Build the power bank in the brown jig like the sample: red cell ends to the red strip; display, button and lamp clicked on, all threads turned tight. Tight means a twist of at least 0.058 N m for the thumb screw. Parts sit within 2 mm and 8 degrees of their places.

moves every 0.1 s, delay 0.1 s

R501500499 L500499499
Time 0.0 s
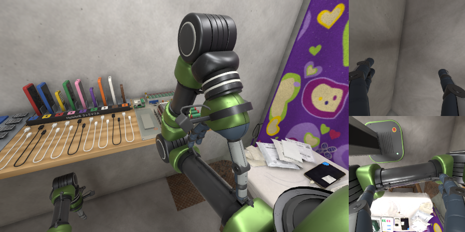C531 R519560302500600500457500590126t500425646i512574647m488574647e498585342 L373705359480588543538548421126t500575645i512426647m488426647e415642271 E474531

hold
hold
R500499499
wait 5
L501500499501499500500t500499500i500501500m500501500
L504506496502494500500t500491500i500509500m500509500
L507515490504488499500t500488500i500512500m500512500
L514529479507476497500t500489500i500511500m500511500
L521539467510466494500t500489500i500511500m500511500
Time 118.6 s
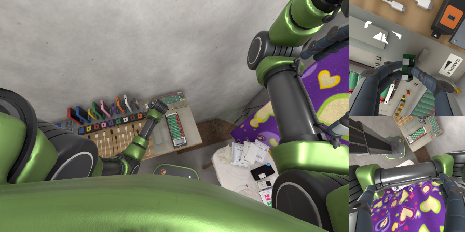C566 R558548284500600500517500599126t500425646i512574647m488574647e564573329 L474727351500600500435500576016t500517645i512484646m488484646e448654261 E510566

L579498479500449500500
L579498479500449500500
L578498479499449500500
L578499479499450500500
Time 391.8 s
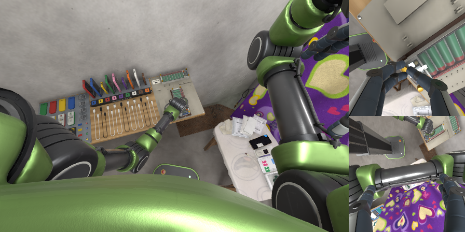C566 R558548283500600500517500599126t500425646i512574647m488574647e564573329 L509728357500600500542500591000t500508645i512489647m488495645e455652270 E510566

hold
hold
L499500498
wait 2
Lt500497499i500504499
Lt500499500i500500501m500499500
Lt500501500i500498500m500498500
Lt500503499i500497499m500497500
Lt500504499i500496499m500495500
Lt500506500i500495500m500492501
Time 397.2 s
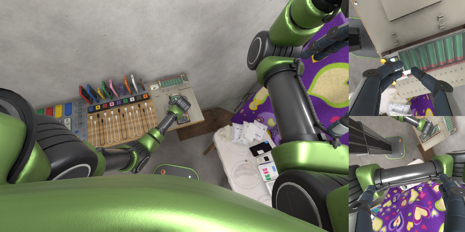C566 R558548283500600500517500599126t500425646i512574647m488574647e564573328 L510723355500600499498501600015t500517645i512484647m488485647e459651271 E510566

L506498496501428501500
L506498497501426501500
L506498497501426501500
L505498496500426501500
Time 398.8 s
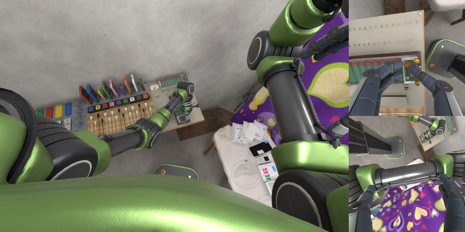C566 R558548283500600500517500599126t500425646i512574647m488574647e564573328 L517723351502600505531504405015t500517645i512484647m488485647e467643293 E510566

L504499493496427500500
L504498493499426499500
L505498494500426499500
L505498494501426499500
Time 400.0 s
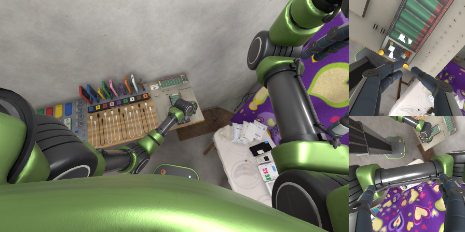C566 R558548284500600500517500599126t500425646i512574647m488574647e564573329 L521723348500600500572500569015t500517645i512484647m488485647e456652269 E510566

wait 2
L500499499
hold
L500502499
L499507498
L499510498
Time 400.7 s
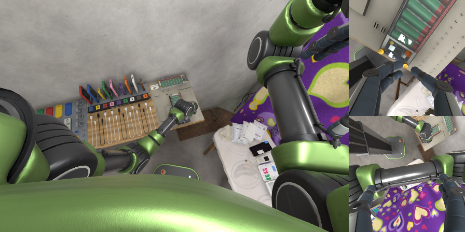C566 R558548284500600500517500599126t500425646i512574647m488574647e564573329 L522724348500600500572500569015t500517645i512484647m488485647e456652269 E510566

L499510498
L500506499
hold
hold
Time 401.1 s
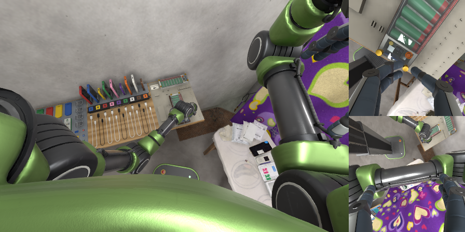C566 R558548284500600500517500599126t500425646i512574647m488574647e564573329 L522727347500600500572500569015t500517645i512484647m488485647e456652269 E510566

hold
L499500499t500498500i500503500m500503500
L499501499t500495500i500506500m500506500
L500501499
L501501500t500495500i500506500m500506500
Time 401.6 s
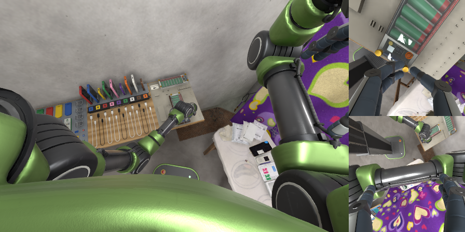C566 R558548284500600500517500599126t500425646i512574647m488574647e564573329 L522728347500600500572500569006t500512645i512489647m488490647e456652269 E510566

L501500500500503500500t500495500i500506500m500506500
L501499500500508499500t500497500i500501499m500506499
L502499499501516499500t500498499i500504498m500502499
L502499499501525499500t500495497i500507497m500504498
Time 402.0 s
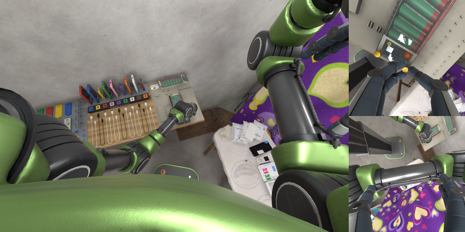C566 R558548284500600500517500599126t500425646i512574647m488574647e564573329 L522728348500600500577500563003t500510646i512489647m488493647e457652270 E510566

L502499498501536499500m500503498
L502498498501546499500t500494498i500509497m500504498
L502498497500554499500i500508497
L501498497500559499500i500509497
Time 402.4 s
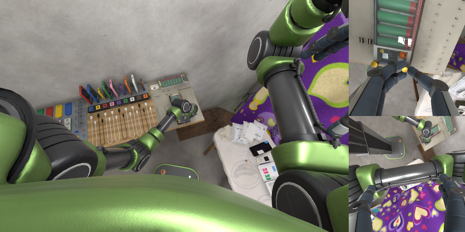C566 R558548284500600500517500599126t500425646i512574647m488574647e564573328 L522728347501600500599499511000t500509645i512489647m488493646e458651273 E510566

L500498496500561499500t500494497i500510496m500504498
L499498496500562499500t500494497i500511496m500505498
L499498496499562500500t500493497
L498498496499562500500i500511495
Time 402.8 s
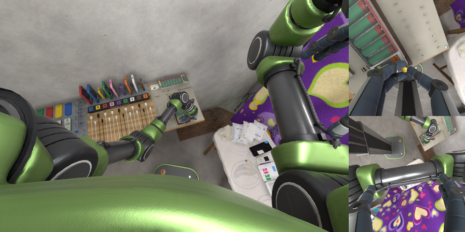C566 R558548283500600500517500599126t500425646i512574647m488574647e564573328 L522728346501600500587499451000t500508645i512489648m488494646e463648283 E510566

L498498496499562501500
L497498496500562501500i500512495
L497498497500563501500
L497499497500563501500
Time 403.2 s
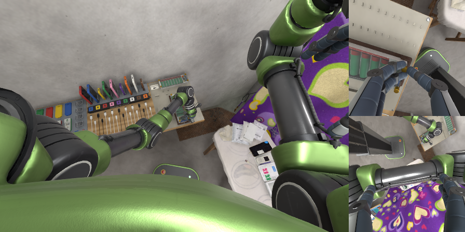C566 R558548283500600500517500599126t500425646i512574647m488574647e564573328 L521728345501600500523499403000t500508645i512490647m488494646e471641294 E510566

L497499498499563501500
L496498498499562501500i500509496m500505498
L496498499500562501500
L497499499500562501500
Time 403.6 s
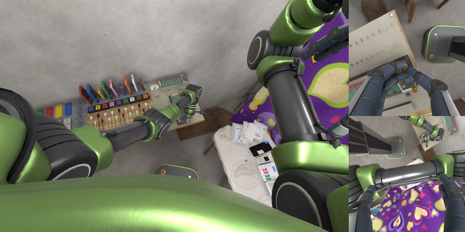C566 R558548283500600500517500599126t500425646i512574647m488574647e564573328 L520728345501600499461499408000t500508645i512490647m488495646e480634300 E510566

L497499500501563501500
L497498500501563501500
L497498500501563501500
L498499501501562501500
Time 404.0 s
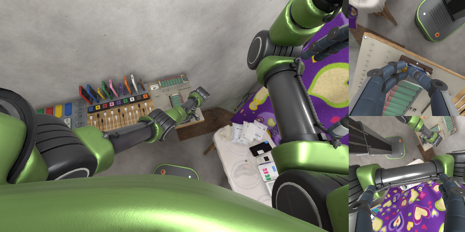C566 R558548283500600500517500599126t500425646i512574647m488574647e564573328 L520728346500600499406500465000t500508645i512490647m488495646e483635296 E510566

L499499501501557501500
L499499500501550500500
L499499500501537500500
L500499499502526500500
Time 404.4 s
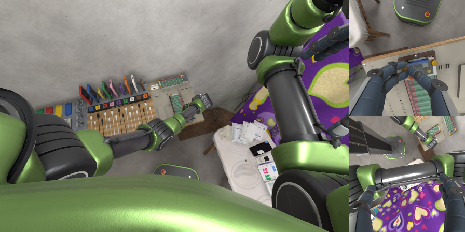C566 R558548283500600500517500599126t500425646i512574647m488574647e564573328 L520728347500600499402500518000t500508645i512491647m488496646e480640288 E510566

L500499499502515500500
hold
hold
hold
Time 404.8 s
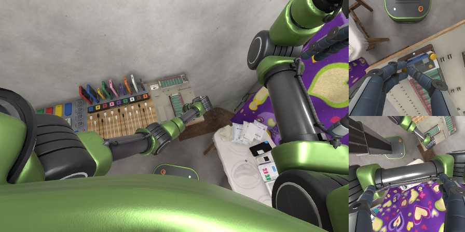C566 R558548283500600500517500599126t500425646i512574647m488574647e564573328 L520728347500600499404500527000t500508645i512491647m488496646e478642286 E510566

L499499499500500500500
hold
hold
hold
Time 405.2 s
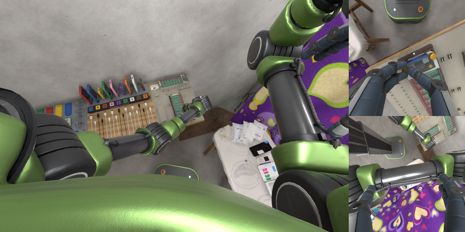C566 R558548283500600500517500599126t500425646i512574647m488574647e564573328 L520728347500600499404500527000t500508645i512491647m488496646e478642286 E510566

Li500508497
L499499498501498500500t500496498i500506498m500501499
L499497498502489500500t500502499i500500499m500495500
L498494498501478501500t500507501i500495500m500490501
L498492497501463501500t500507501i500494500m500489501
L498490496501450501500t500506501i500494500m500490501
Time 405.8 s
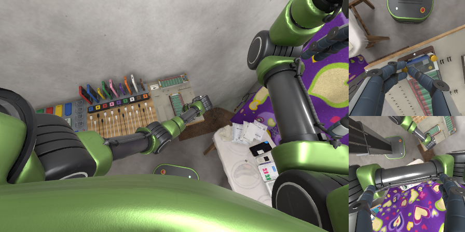C566 R558548283500600500517500599126t500425646i512574647m488574647e564573328 L520727347499600499401500512006t500513645i512488647m488490646e480640289 E510566

L499493496501441501500t500503500m500493501
L499495497500437501500t500501500i500499500m500498500
L500498498499435501500m500501500
L500499498499434500500
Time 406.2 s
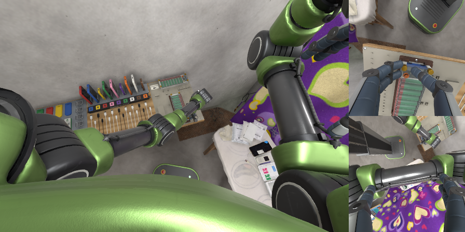C566 R558548283500600500517500599126t500425646i512574647m488574647e564573329 L520725346499600500415499447016t500517646i512484647m488483647e482635297 E510566

L501499498499433500500
L501498497500433500500
L501498497500433500500
L501498497500434500500
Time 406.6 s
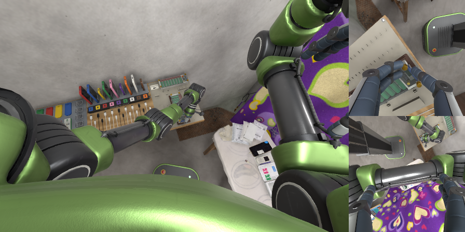C566 R558548283500600500517500599126t500425646i512574647m488574647e564573328 L521725345499600499477499403015t500517646i512484647m488484647e476637298 E510566

L501498499499434499500
L501499500499433499500
L501499500500433499500
L501499500500433499500
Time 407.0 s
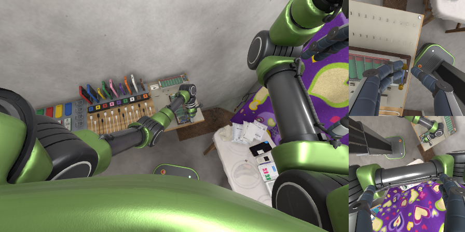C566 R558548283500600500517500599126t500425646i512574647m488574647e564573328 L522725346500600499560499420015t500517646i512484647m488484646e467644290 E510566

L501499501500434499500
L501499501500434499500
L501499502500434499500
L501499501501434499500
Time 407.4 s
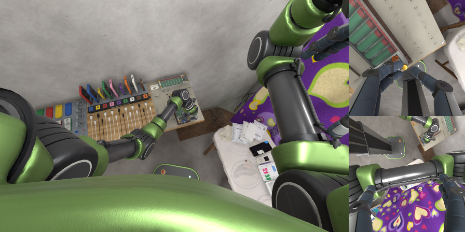C566 R558548283500600500517500599126t500425646i512574647m488574647e564573328 L522725347501600499599499486015t500517646i512484647m488484646e460650278 E510566

L500501501501436499500
L499504501501440500500
L499505501500450501500
L499506500500462501500
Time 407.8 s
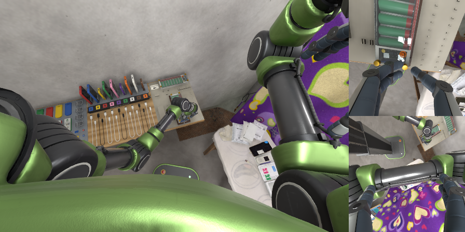C566 R558548284500600500517500599126t500425646i512574647m488574647e564573329 L522726348501600500584500554015t500517646i512484647m488484646e456652270 E510566

L499504499500477501500
hold
hold
hold
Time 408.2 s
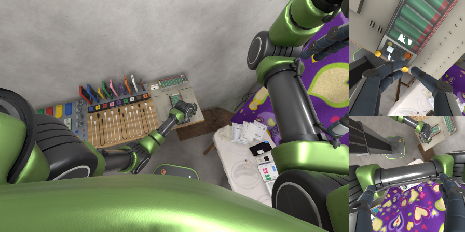C566 R558548284500600500517500599126t500425646i512574647m488574647e564573329 L522727348500600500572500570015t500517646i512484647m488484646e456652269 E510566

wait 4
L499499498
hold
hold
L499500499
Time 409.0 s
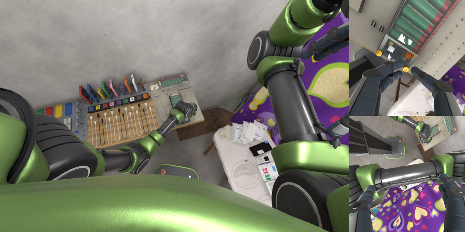C566 R558548284500600500517500599126t500425646i512574647m488574647e564573329 L521727347500600500572500570015t500517646i512484647m488484646e456652269 E510566

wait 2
L500500500t500496500i500504500m500504500
L500501500500500499500t500495500i500505500m500505500
Lt500495500i500505500m500505500
L501500500t500495500i500505500m500505500
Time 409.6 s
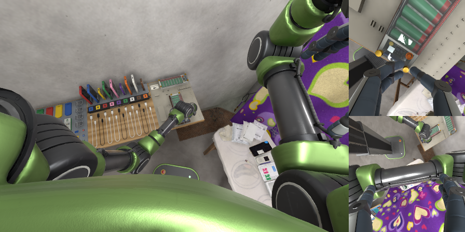C566 R558548284500600500517500599126t500425646i512574647m488574647e564573329 L521728348500600500572500570008t500513646i512488647m488488647e456652269 E510566

L501499500501504500500t500495500i500505500m500505500
L502499500501508500500t500500499i500505500m500501500
L502499499501516499500t500497499i500503499m500503499
L502499499501525499500t500494497i500504497m500505497
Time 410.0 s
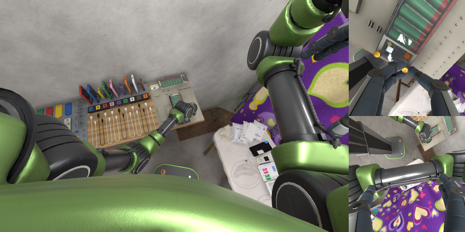C566 R558548284500600500517500599126t500425646i512574647m488574647e564573329 L522728348500600500576500565004t500511646i512491648m488490647e457652270 E510566

L502498499501537498500t500491496i500507496m500507497
L502498498500546499500t500493497i500506497m500505498
L501498497500554499500t500495498i500505498
L501498497500559499500t500494498i500506498
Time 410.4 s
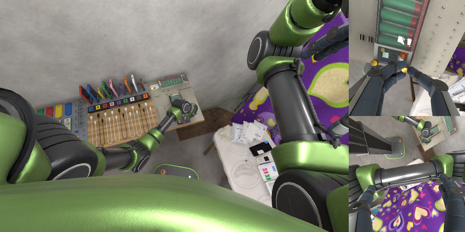C566 R558548284500600500517500599126t500425646i512574647m488574647e564573328 L522728347501600500598499520001t500509645i512490647m488491646e458651274 E510566

L500498496500561499500m500505498
L499498496500562499500t500493497i500507497m500506498
L498498496500562500500
L498498496499562500500t500493497i500508497
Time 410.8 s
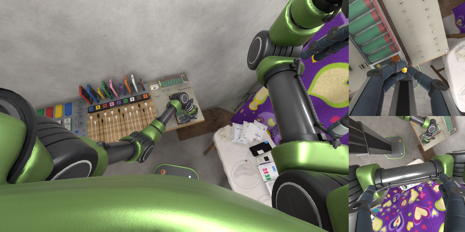C566 R558548283500600500517500599126t500425646i512574647m488574647e564573328 L522728346501600500591499458001t500508645i512490647m488491646e463647284 E510566

L497498496499562500500
L497498496499562500500
L497498497500562500500
L497498497500562500500
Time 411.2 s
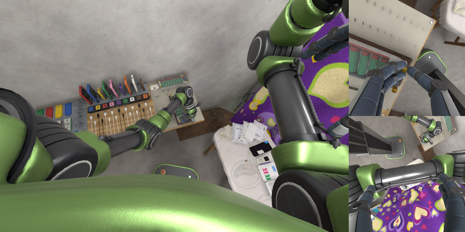C566 R558548283500600500517500599126t500425646i512574647m488574647e564573328 L521728346501600499540499408000t500508645i512490647m488491647e471640295 E510566

L497498498500562501500
L497499499499562501500
L497499500499562501500
L497498500499562500500
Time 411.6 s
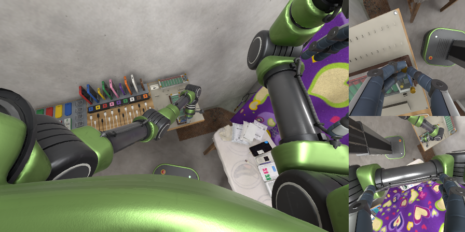C566 R558548283500600500517500599126t500425646i512574647m488574647e564573328 L520728346499600499469499405000t500508645i512491647m488492646e481633301 E510566

L497498500500562500500
L497498501500562500500
L497499501500562500500
L498499501500561500500
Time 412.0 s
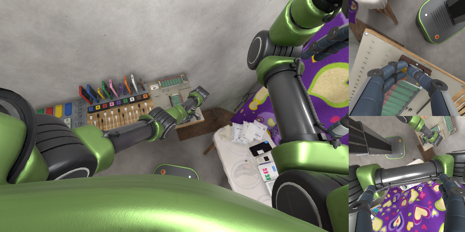C566 R558548283500600500517500599126t500425646i512574647m488574647e564573328 L520728346499600499413499450000t500508645i512491647m488492646e483634296 E510566

L498499501501555500500
L499499500501548500500
L499499500501533500500
L500499500500519500500
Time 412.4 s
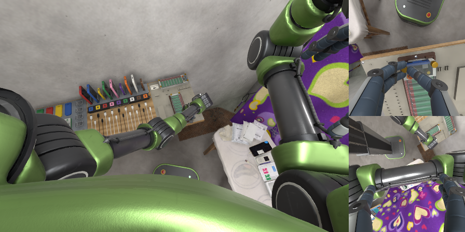C566 R558548283500600500517500599126t500425646i512574647m488574647e564573328 L519728347499600500401499511000t500508645i512491647m488492646e480640288 E510566

L499499499500494500500
hold
L499499499
hold
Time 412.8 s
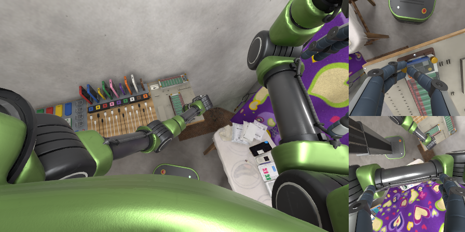C566 R558548283500600500517500599126t500425646i512574647m488574647e564573328 L520728347499600500401499511000t500508645i512491647m488492647e480640289 E510566

hold
hold
Lt500499498i500502498m500501498
Lt500506500i500495500m500494500
Lt500510501i500491500m500491500
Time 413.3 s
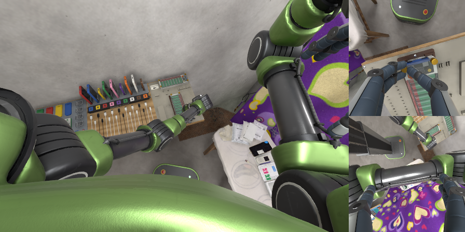C566 R558548283500600500517500599126t500425646i512574647m488574647e564573329 L520728347499600500400499510002t500509644i512490646m488491646e480640289 E510566

Lt500510501i500491500m500491501
Li500493500
Lt500502500i500498500
Lm500499500
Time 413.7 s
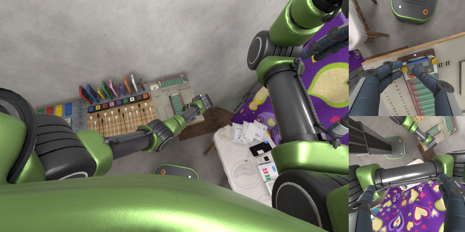C566 R558548283500600500517500599126t500425646i512574647m488574647e564573328 L520728347499600500400499510021t500519645i512482646m488482647e480640289 E510566

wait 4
L499496499
L499493499
L499490499
L499490499
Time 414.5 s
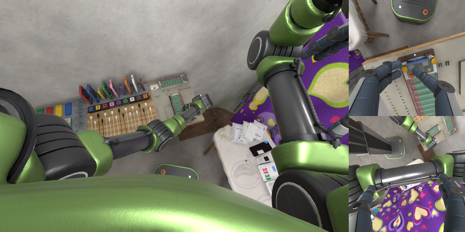C566 R558548283500600500517500599126t500425646i512574647m488574647e564573328 L519727347499600500400499510021t500519645i512482646m488482647e480640289 E510566

L499493499
hold
hold
hold
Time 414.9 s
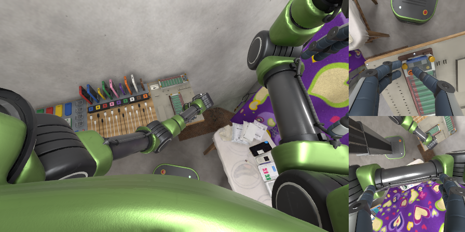C566 R558548283500600500517500599126t500425646i512574647m488574647e564573328 L519725347499600500400499510020t500519645i512482646m488482647e479641288 E510566

Lt500499500i500501500m500501500
L499499499500498500500t500495499i500503499m500504499
L498499498500489500500t500499500i500501500m500501500
L498499498500476501500t500496499i500503499m500503499
L498500497500460501500t500500501i500499500m500501500
L499500497500447501500t500497499i500502500m500503499
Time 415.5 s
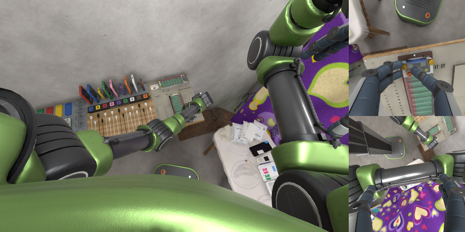C566 R558548283500600500517500599126t500425646i512574647m488574647e564573329 L519725347498600500401498486014t500516645i512484646m488484646e481638292 E510566

L499500496500438501500t500500501i500500501m500500501
L500500496500433500500t500501501i500501501
L500499496500431500500t500502501
L501499496499430500500t500501500
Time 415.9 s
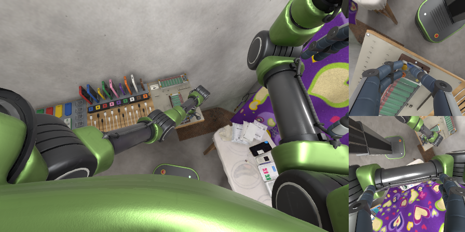C566 R558548283500600500517500599126t500425646i512574647m488574647e564573328 L520725346499600499437499422015t500516646i512484647m488484647e481634298 E510566

L501498496499430500500
L502498497499430500500
L502499498500430499500
L502499499500430499500
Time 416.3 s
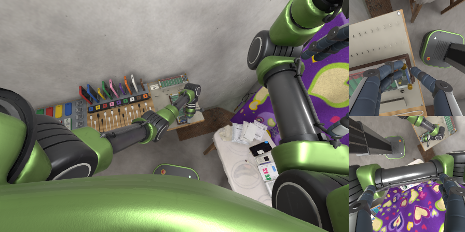C566 R558548283500600500517500599126t500425646i512574647m488574647e564573328 L521725345500600498514498401015t500516646i512485647m488484647e473639296 E510566

L502499499500430499500
L502499500500430499500
L502499501500430499500
L502499502500429499500
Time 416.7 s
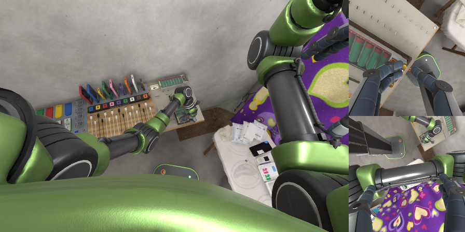C566 R558548283500600500517500599126t500425646i512574647m488574647e564573328 L522725346501600499582499443015t500516646i512485647m488484647e463647285 E510566

L501498502500429499500
L501499502501430499500
L500501502501434500500
L499504501501439500500
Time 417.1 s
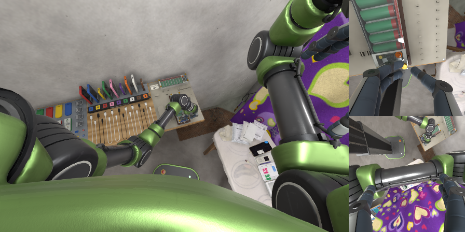C566 R558548283500600500517500599126t500425646i512574647m488574647e564573329 L522725347501600499598499521015t500516646i512485647m488484647e457651273 E510566

L498505501501449501500
L498506499500459501500
L499504500500474501500
hold
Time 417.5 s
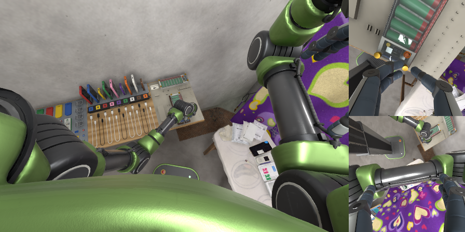C566 R558548284500600500517500599126t500425646i512574647m488574647e564573329 L522727348500600500573500568015t500516646i512485647m488484647e456652269 E510566

hold
hold
hold
L499500498t500496500i500504500m500504500
L499501498t500495500i500505500m500506500
